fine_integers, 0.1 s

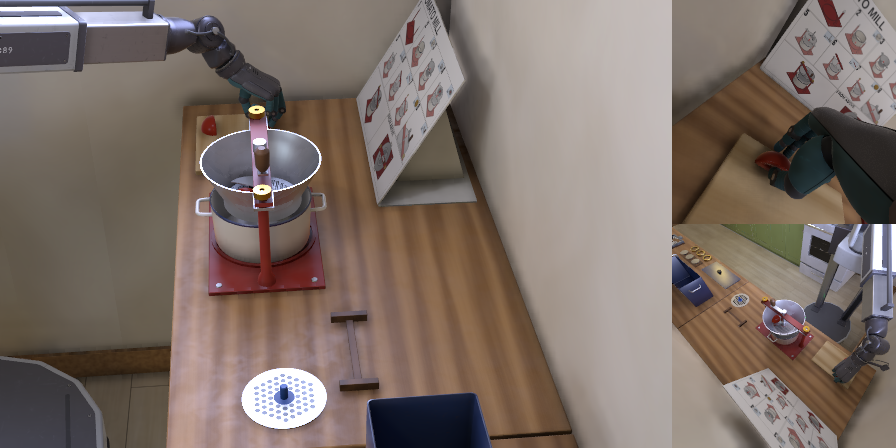R 722 249 34, 0 0 -100, 98 -21 0, 21, tips 15 27 122, 24 63 123, 6 63 124, -9 31 77, -18 32 69. Base. Camera 461 -1678 1142, 17 80 -58, 98 -21 0
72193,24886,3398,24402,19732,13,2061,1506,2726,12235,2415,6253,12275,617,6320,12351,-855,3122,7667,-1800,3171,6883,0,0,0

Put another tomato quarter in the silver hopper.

72164,24854,4471,24411,19737,12,544,1582,3665,12046,2370,5935,12198,599,5832,12139,-855,3022,7267,-1600,3071,6483,12,-6,-1
